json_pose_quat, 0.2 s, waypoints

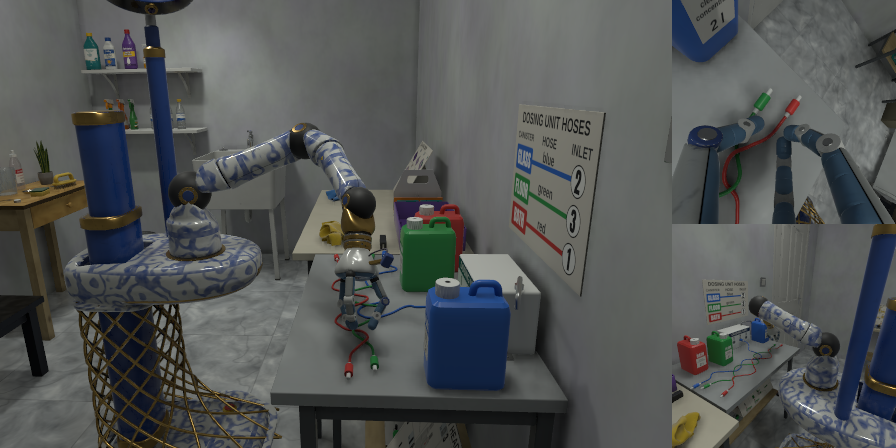R 510 -359 80, -3 -53 -84, -98 -17 14, 18, tips 0 -34 146, 7 4 147, -8 4 147. Base. Camera 531 -1224 529, -6 96 -27, 100 6 -2
{"arm": {"position": [0.510, -0.359, 0.080], "rotation": [0.225, 0.747, -0.604, 0.165], "gripper": 0.018, "thumb": [0.000, -0.034, 0.146], "index": [0.007, 0.004, 0.147], "middle": [-0.008, 0.004, 0.147]}, "base": [0.000, 0.000, 0.000]}

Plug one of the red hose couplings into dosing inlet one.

{"arm": {"position": [0.496, -0.375, 0.068], "rotation": [0.249, 0.705, -0.642, 0.169], "gripper": 0.017, "thumb": [0.000, -0.033, 0.147], "middle": [-0.007, 0.004, 0.146]}}
